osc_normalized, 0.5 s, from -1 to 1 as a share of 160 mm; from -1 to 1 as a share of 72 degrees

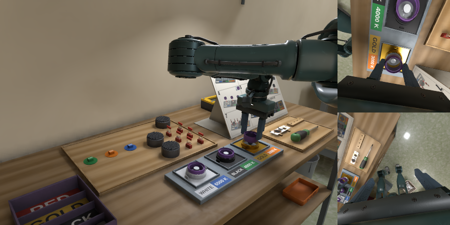R 399 -119 312, 0 0 -100, 0 -100 0, 110. L 320 309 66, 0 0 -100, 71 71 0, 47. Base. Camera -494 521 447, 93 7 -37, 8 -100 1

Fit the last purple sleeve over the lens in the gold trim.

[0.000, 0.000, 0.000, 0.000, 0.000, 0.000, -1.00, -0.010, -0.003, -0.035, 0.000, 0.000, 0.000, 0.23, 0.000, 0.000, 0.000]
